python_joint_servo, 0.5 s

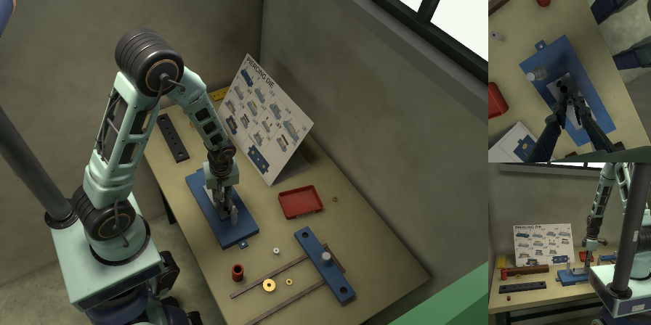R joints -9 24 0 139 9 16 -74, 343 61 78, 1 5 -100, -96 27 0, 16. Torso joints 414. Base. Camera 91 -506 1099, 30 52 -80, 88 -48 2
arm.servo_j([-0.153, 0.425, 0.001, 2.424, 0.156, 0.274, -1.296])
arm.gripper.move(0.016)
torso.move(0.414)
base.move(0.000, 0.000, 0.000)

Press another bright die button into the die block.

arm.servo_j([-0.160, 0.421, -0.003, 2.428, 0.153, 0.272, -1.291])
arm.gripper.move(0.031)
